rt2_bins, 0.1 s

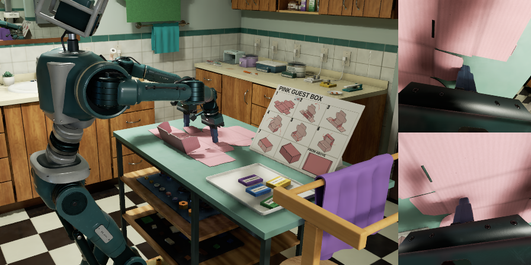R 606 -48 16, 18 -1 -98, 3 100 0, 0. L 603 181 18, -1 0 -100, 1 100 0, 0. Base. Camera -438 -1459 641, 53 78 -32, 83 -56 0

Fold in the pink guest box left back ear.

0 128 128 128 128 128 128 254 128 125 133 122 128 128 255 128 128 128
